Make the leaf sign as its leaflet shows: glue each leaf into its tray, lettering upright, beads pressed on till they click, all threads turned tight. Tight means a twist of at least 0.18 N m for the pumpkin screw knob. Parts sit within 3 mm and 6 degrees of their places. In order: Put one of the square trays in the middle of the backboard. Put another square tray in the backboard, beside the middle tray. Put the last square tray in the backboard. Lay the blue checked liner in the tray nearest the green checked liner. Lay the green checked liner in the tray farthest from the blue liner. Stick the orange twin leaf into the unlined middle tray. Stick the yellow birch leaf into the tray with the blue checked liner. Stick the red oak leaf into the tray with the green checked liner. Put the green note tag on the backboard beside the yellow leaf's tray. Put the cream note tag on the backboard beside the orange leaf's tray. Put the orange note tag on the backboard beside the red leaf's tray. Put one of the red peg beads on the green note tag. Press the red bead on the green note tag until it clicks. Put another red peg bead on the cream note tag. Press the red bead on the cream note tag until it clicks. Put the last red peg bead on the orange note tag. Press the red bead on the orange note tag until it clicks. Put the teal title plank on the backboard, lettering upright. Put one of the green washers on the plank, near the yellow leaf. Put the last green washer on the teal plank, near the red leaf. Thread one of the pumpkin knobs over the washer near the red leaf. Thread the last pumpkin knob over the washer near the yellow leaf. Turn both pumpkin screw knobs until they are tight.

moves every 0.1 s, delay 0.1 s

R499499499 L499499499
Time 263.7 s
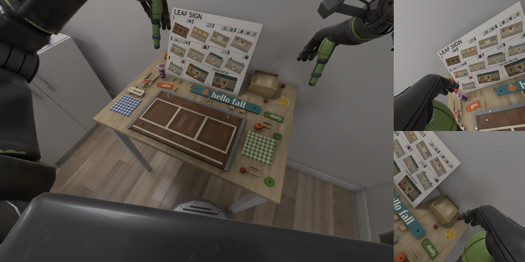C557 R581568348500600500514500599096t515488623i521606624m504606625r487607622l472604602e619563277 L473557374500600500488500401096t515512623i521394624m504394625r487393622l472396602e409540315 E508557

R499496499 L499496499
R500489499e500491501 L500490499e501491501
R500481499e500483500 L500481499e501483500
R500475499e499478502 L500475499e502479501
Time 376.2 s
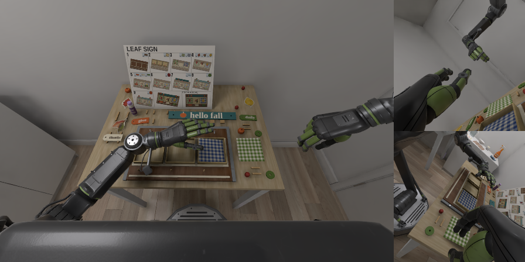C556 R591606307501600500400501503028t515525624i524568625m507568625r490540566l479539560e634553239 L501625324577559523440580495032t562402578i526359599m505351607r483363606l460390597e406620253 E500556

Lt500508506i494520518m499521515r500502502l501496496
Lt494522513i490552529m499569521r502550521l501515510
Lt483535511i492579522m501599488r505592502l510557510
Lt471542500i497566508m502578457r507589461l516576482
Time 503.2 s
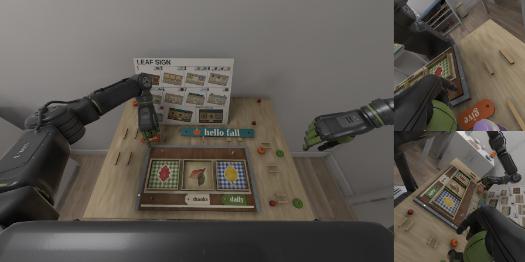C555 R590604306500600500400500501018t515523624i516570626m506543574r490540566l479539559e634550239 L446642342500600498484502599066t515508624i515398625m507457574r490460566l478461559e413578307 E500556

hold
hold
hold
hold
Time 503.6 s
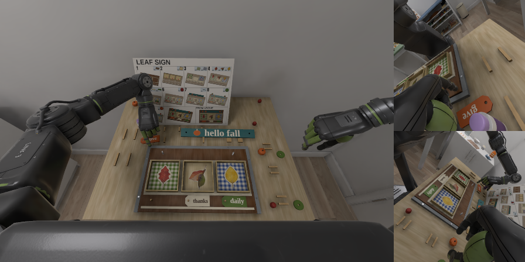C556 R590604305500600500400500501018t515523624i516570626m506543574r490540566l479539559e634550237 L447643342500600497484502599066t515508624i515398625m507457574r490460566l478461559e413578305 E500556

Lt500488500i500514501
hold
Lt500490500i500512500
Lt500490500i500510500
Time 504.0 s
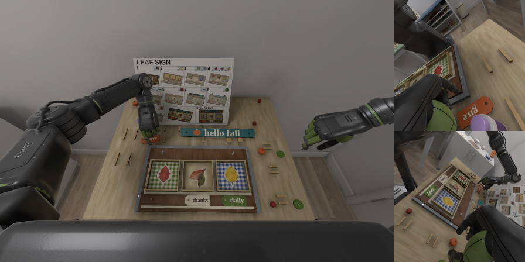C556 R590604305500600500400500501018t515523624i516570626m506543574r490540566l479539559e634550238 L447643342500600497484503599048t515497625i515411626m507457574r490460566l478461559e413578305 E500556

Lt500488500i500511500
Lt500490500i500511500
Lt500491500i500505500
Lt500492500i500505500
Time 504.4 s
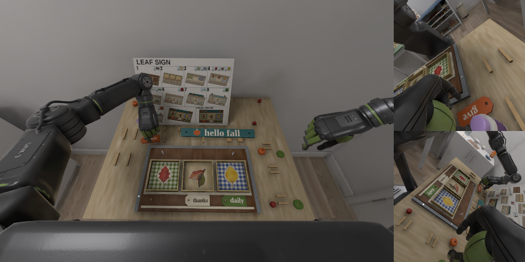C556 R590604305500600500400500501018t515523624i516570626m506543574r490540566l479539559e634550238 L447643342500600498484502599030t515485625i515424626m507457574r490460566l478461559e413578305 E500556

Lt500499499i500505499m500500499r500500499
Lt500498500i500503500m499500500r500501500
Lt500497499i500504499r500500499
Lt500492499i500507499m500500498r500500498l501500498
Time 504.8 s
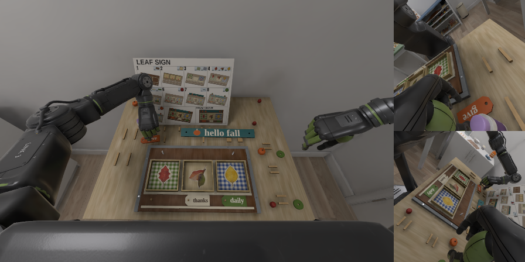C556 R590604305500600500400500501018t515523624i516570626m506543574r490540566l479539559e634550238 L447643342500600497484502599023t515480624i515428625m506457574r490460566l478461559e413578305 E500556

Lt500499500i500502500m500500501r500499500l501500500
Li500497501m500500501r500500501
hold
hold
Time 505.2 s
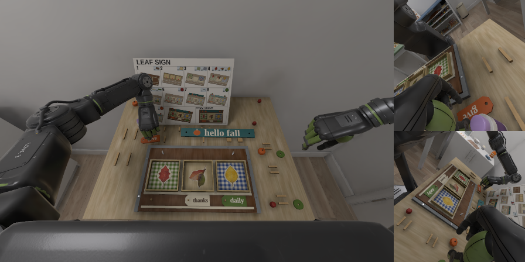C556 R590604305500600500400500501018t515523624i516570626m506543574r490540566l479539559e634550238 L447643342500600497484502599020t515478624i516429626m506457574r490460566l479461559e413578305 E500556

hold
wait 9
L499504498
L499513496
L499517496499499500500
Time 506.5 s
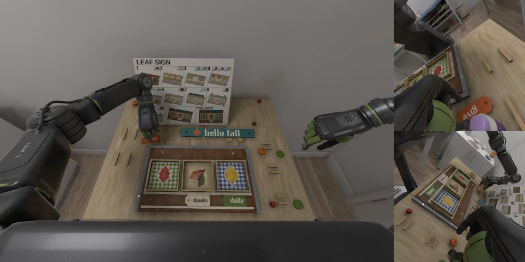C556 R590604305500600500400500501018t515523624i516570626m506543574r490540566l479539559e634550238 L447644341500600498484502599021t515478624i516428626m506457574r490460566l479461559e413580305 E500556

L499515497
L499510498
hold
hold
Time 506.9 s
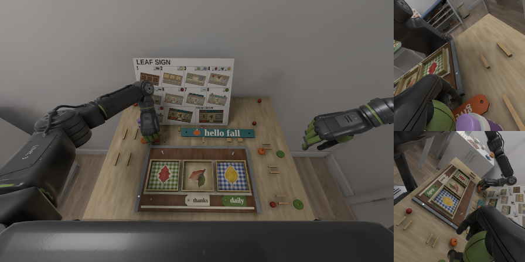C556 R590604305500600500400500501018t515523624i516570626m506543574r490540566l479539559e634550238 L446650341500600497483503599021t515478624i516428626m506457574r490460566l479461559e415582305 E500556

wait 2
Lt500495500i500506500
hold
Lt500495500i500506500
Lt500499500i500503499
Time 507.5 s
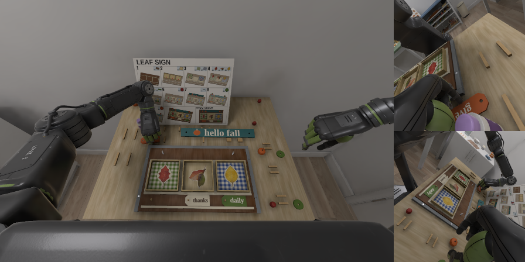C556 R590604305500600500400500501018t515523624i516570626m506543574r490540566l479539559e634550238 L446650341500600497483503599016t515476625i516433626m506457574r490460566l479461559e415582305 E500556

Lt500495499i500506498m500500499r500500499
Lt500493498i500508498m500500497r500500497l500500497
hold
Lt501494499i501506499m500500497r500500497
Lm500500497r500500497l501499498
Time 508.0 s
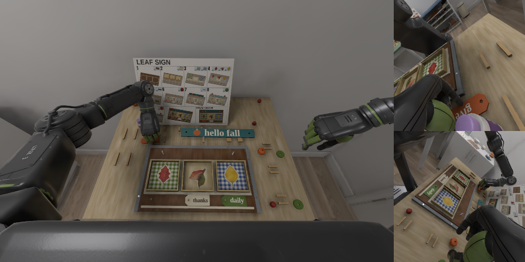C556 R590604305500600500400500501018t515523624i516570626m506543574r490540566l479539559e634550238 L446650341500600497483503599010t515472623i515437625m506457571r490460563l479461557e415582305 E500556

Lm500500497l501499498
Lm500500497r500500497l500499498
hold
Lm500500497r500499498l500500498
L499500499
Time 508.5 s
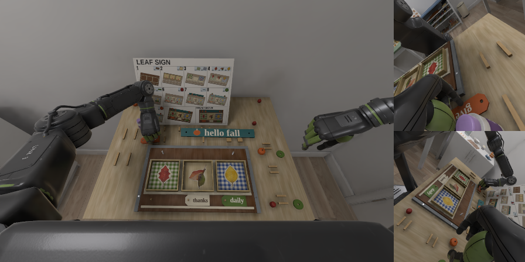C556 R590604305500600500400500501018t515523624i516570626m506543574r490540566l479539559e634550238 L446650341500600497483503599010t515471624i516437625m506457567r490460559l479459554e415582305 E500556

L499495499
L499488499m500499498r500499498l500499499
L500476499
L501468496m500499499r499499499l500499499e488482501
